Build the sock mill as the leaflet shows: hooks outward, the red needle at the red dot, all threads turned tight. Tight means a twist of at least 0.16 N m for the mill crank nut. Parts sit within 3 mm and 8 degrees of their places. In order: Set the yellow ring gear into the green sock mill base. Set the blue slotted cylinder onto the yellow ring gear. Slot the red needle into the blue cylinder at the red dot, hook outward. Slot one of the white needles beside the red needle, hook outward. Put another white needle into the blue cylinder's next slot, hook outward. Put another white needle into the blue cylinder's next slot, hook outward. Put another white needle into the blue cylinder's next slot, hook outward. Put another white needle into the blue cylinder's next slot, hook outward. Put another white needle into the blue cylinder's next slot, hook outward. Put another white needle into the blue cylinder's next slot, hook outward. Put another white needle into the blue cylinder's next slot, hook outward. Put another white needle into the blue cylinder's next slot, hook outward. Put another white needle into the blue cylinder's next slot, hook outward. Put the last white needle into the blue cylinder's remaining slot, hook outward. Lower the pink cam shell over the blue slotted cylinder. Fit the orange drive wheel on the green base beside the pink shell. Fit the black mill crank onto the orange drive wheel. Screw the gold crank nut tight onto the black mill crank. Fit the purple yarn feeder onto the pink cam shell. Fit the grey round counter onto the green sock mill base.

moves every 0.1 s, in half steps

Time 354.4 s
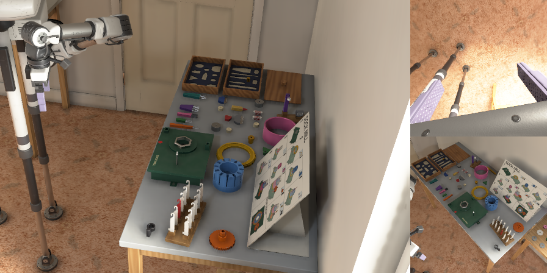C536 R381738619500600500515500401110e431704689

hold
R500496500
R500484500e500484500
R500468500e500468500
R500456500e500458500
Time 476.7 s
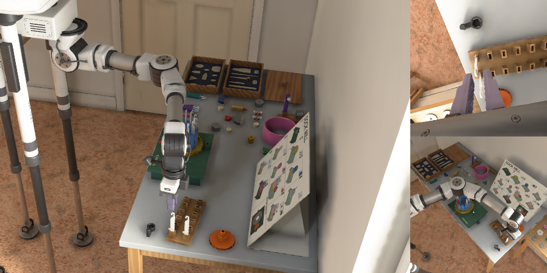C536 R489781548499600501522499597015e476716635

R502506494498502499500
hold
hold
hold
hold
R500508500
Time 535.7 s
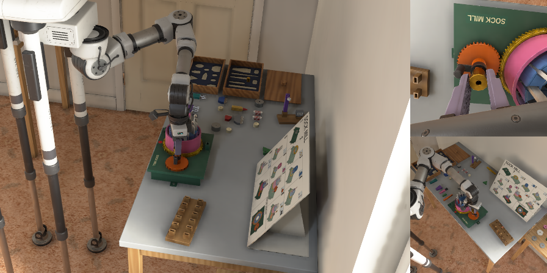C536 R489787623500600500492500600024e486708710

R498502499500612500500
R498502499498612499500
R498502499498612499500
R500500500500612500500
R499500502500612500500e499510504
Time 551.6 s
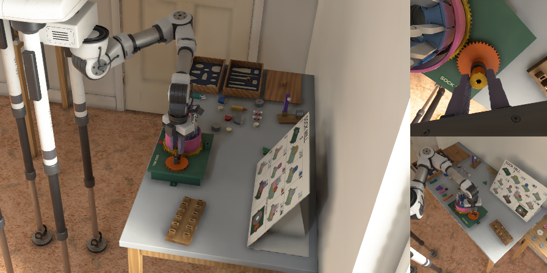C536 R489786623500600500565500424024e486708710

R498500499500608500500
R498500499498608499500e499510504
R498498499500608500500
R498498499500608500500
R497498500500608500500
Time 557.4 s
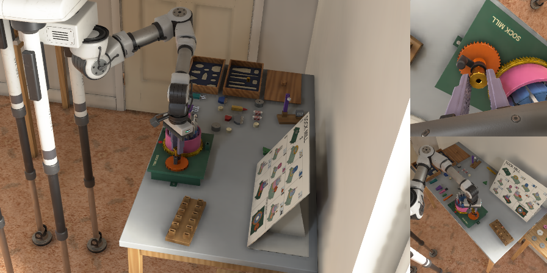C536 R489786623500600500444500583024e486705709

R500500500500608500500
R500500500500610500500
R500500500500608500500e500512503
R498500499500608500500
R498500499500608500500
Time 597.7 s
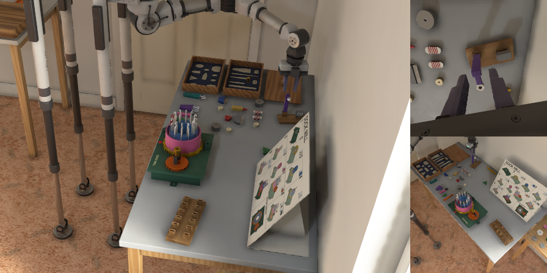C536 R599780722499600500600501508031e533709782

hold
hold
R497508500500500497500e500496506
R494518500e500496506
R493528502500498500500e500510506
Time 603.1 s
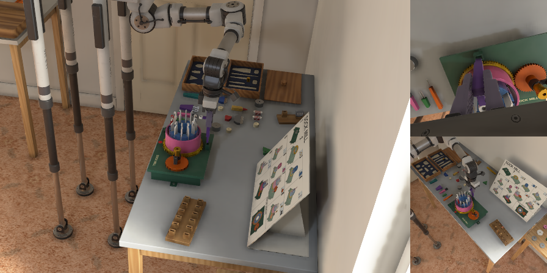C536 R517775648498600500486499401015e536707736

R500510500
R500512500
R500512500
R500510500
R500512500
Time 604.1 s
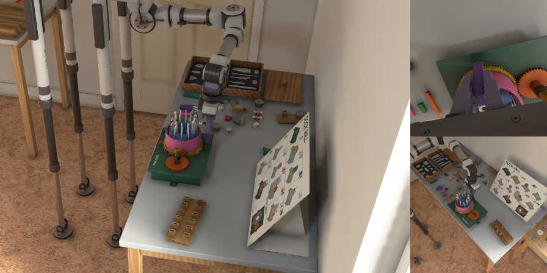C536 R517781648498600500486499401015e536709735

R500510500
hold
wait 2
R499500502500500500513
hold
hold
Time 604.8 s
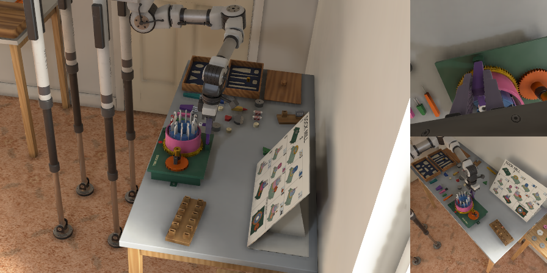C536 R517782648498600499486499401015e536710735

hold
hold
hold
R501494498
R500484500
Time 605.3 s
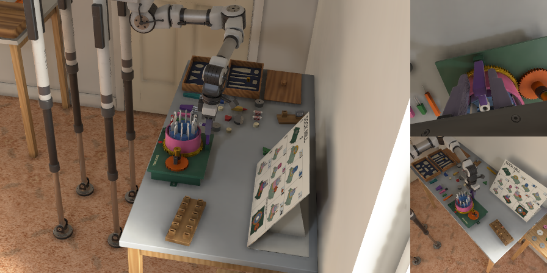C536 R517782648498600500486499401028e536710735

R500470500
R500460500
R513454509
R535454527500498500500
R562470548500494500500
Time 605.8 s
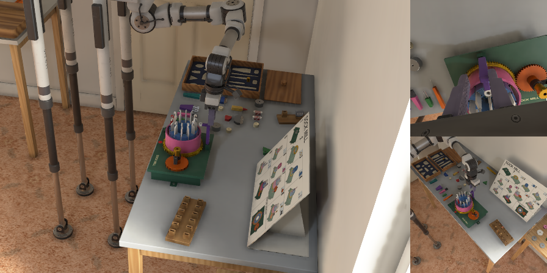C536 R520771651498600500487499401028e536705739

R584500564500494500500
R599520575501494498500
R602528577501494498500
R601530576500492500500
R601530576500492500500
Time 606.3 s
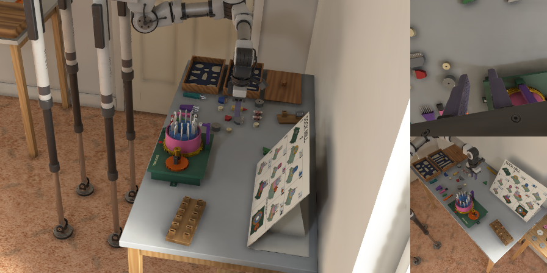C536 R543774668499600500492500400028e537707759

R601530576501494498500
R601530576501494498500
R601530576501492498500
R601528576500492497500
R601528576500494497500
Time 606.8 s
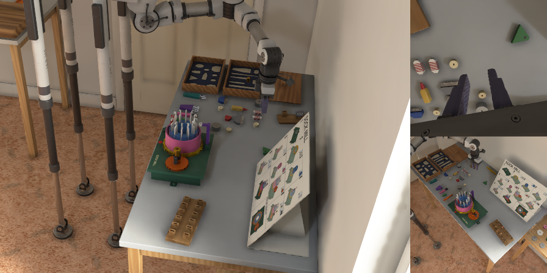C536 R572783691499600500499500400028e536713772

R601530576501494498500
R601530576500494500500
R601530576498492499500
R599530575500492497500
R595532571501494498500
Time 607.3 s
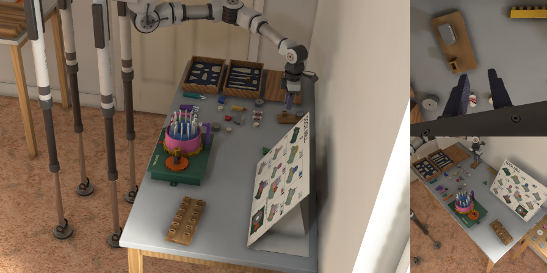C536 R600791712500600499506499400028e536719774

R575532557501496498500
R548532536
R524524515500498497500
R509512505
R503502500
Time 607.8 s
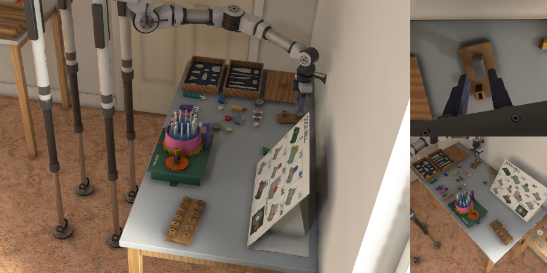C536 R611798721500600499508499400028e537725770

hold
hold
hold
R498508499
R498516499
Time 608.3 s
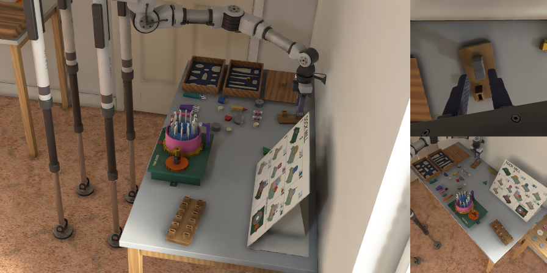C536 R611799721501600500508500400028e537725770

R501526498
R501532498502498501500
R498528499
R498520499
R500510500
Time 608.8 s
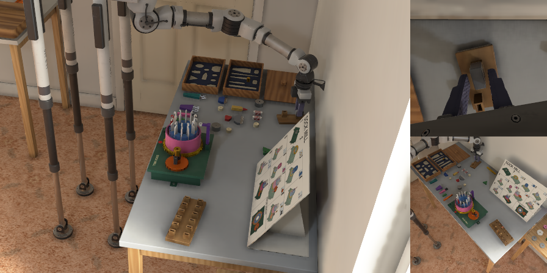C536 R611806721500600500509500400028e537728768

hold
hold
R500500500500500500472
hold
hold
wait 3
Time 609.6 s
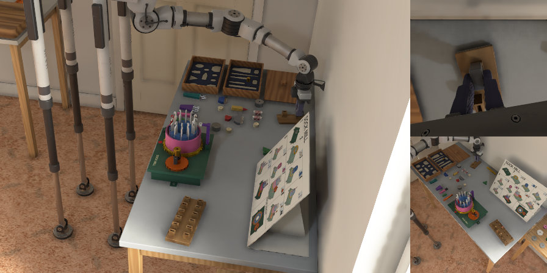C536 R611806721500600500509500400015e537729768

hold
hold
R500486500
R497470497500502500500
R478450492500508500500
R455442485500518500500
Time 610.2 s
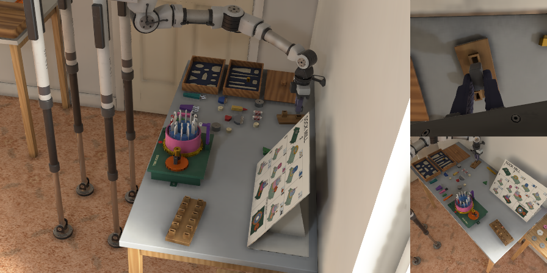C536 R608798719501600500505500400015e537725770

R424450475500530500500
R397464464499538502500
R385474459499544502500
R382478460500546503500
R382480460502546501500
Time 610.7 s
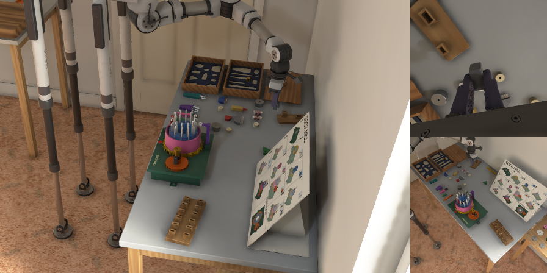C536 R583790711501600500472500404015e533716784

R382482460500544500500
R383482458499544502500
R383482458500546503500
R382482460502546501500
R380480458500546500500
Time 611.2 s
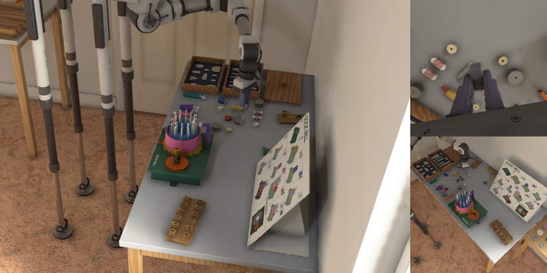C536 R548785699501600500432501427015e532711786

R382480457499546502500
R383482458500546503500
R383482458502544501500
R383482458500544500500
R382480460499546502500
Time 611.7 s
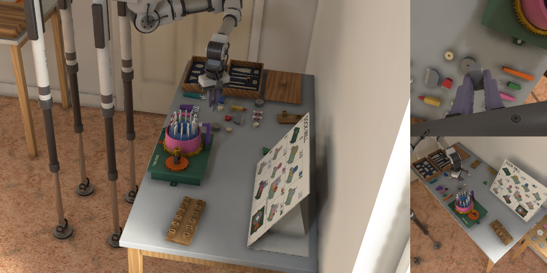C536 R520780688501600500409501458015e535707776

R382480460500546503500
R383482461502544501500
R385482459500544500500
R386490461500544500500
R394504464499540502500
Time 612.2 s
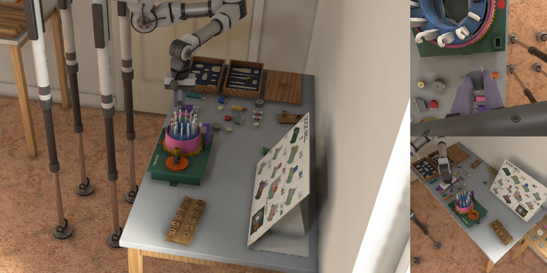C536 R486775676501600500400501503015e537705752

R423536473499530502500
R456562484499518502500e500540448
R482562493e501542472
R496544499
R500522500500500500500
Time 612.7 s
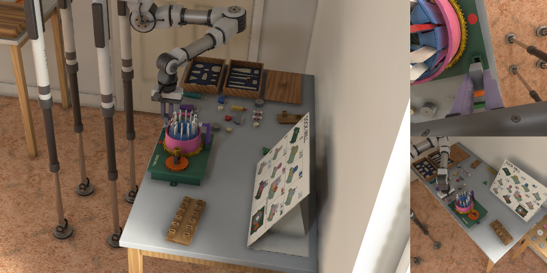C536 R477788673500600500401500514015e537712738

hold
hold
R502500501
hold
hold
R500502500
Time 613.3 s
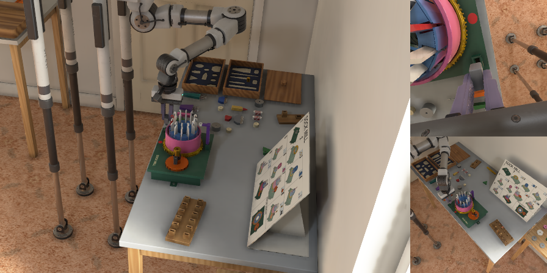C536 R477788673500600500401500514015e537713738

R500508500
R500512500
R500512500
R500510500
R498510499
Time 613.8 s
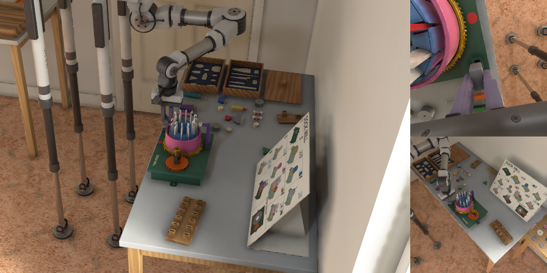C536 R477791673500600500401500514015e537714738

R498512499
R500512500
R503512500
R501510498
R500512500
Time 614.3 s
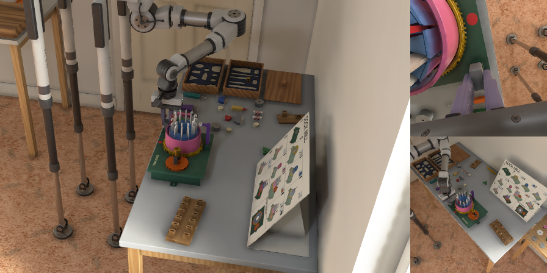C536 R477794673500600499401500514015e537715737

R499514502
R500512503
R500508503
hold
R500502503
hold
hold
R500500500500500500500
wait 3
R500500500500500500511
hold
hold
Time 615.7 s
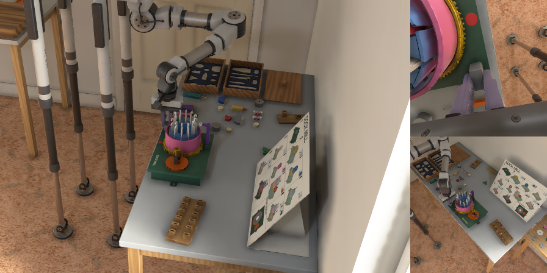C536 R477796673500600499401500514015e537717737

hold
hold
hold
R500494500
R502476501
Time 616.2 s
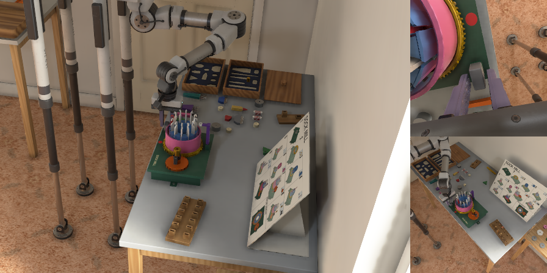C536 R477796673500600499401500514026e537716737

R502454501
R500426500
R497406500
R493394502503500500500
R482394503
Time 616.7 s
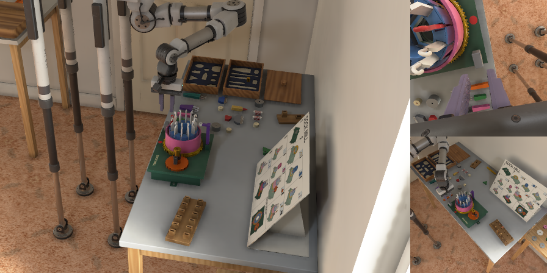C536 R477778673500600499401500514026e536705740

R464400506
R454416508
R454442508
R464468506
R482488503
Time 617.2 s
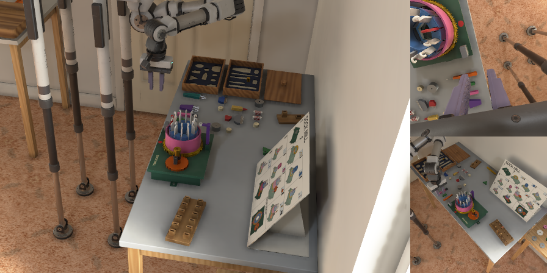C536 R466756675501600500401501514026e533694735

R494498500
hold
hold
hold
hold
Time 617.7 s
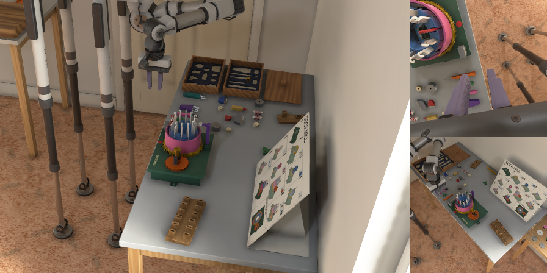C536 R466756675500600500401500514026e533694734

hold
hold
hold
hold
hold
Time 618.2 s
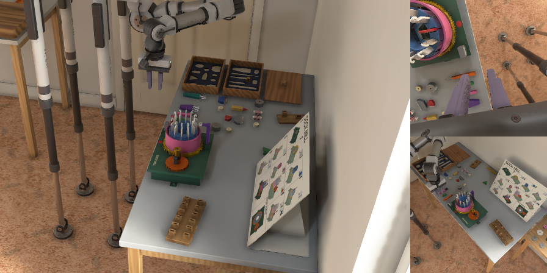C536 R466756675500600500401500514026e533694735

done
